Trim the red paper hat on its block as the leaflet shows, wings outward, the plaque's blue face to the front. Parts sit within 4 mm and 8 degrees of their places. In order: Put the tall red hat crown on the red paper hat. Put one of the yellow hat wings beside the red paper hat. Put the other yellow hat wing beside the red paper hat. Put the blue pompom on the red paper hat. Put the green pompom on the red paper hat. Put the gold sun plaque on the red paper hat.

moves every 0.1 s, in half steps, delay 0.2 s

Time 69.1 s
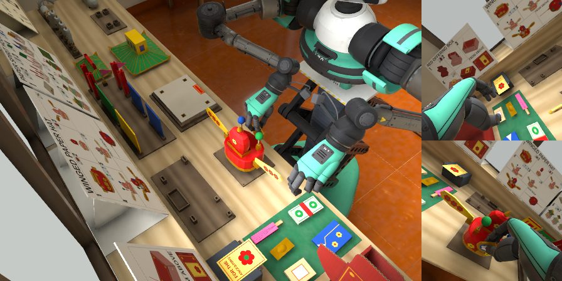C551 R526732446495600496417493445000t514540625i525553626m506555625r490543556l478542551e491682525 L545697372496600497583505556037t515479625i524427626m506428625r491460566l479461559e651669384

hold
R500500500t501508497i499496498m500496498
Rt500499500i500499500m500499500
Ri500501500m500501500
R500494500t500499500i500502500m500502500
R500486500t500499500i500503500m500503500
R500474500t500498500i500503500m500503500
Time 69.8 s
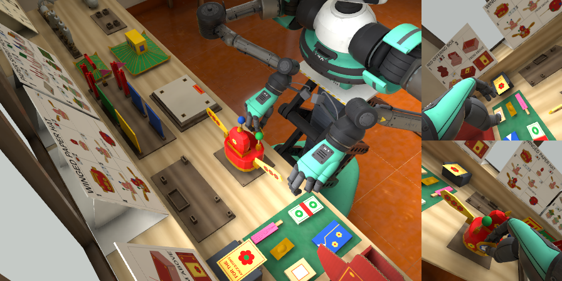C551 R526732446495600496417493445003t514538625i525555626m506557625r490543556l478542551e491682525 L545697372496600497583505556037t515479625i524427626m506428625r491460566l479461559e651669384

R497456503t501492500i499509500m500508500r500498503l500499503
R495436506t501488500i500514500m500513500r500497504
R488414510t501489499i499511499r500498506l501498506
R481400515m501504500e494440527
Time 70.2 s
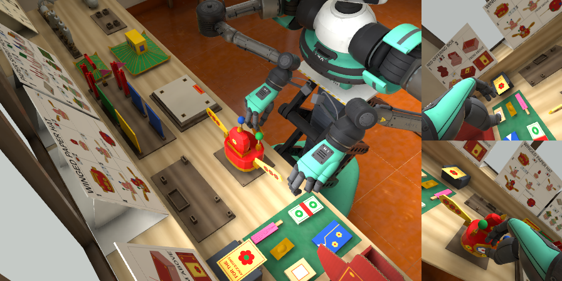C551 R525722447495600496417493445023t515529625i525566626m506568625r490540559l478541554e490678526 L545697372496600497583505556037t515479625i524427626m506428625r491460566l479461559e651669384

R475396521501498499500l500500503e497432535
R468398525t500499500r500500502l500500502e499436545
R457406534503498500500r500500502e496456560
R445416541r500500502e497474571
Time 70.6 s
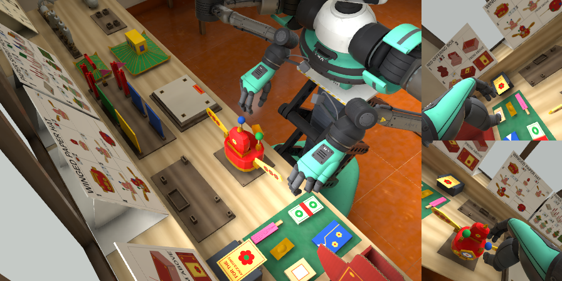C551 R520704450495600496417494444030t515524624i524569625m507569625r490540563l478540558e490666533 L545697372496600498583505556037t515479625i524427626m506428625r491460566l479461559e651669384

R432440552503498500500r500500502l501500501
R430462555
R445500544
R467526527
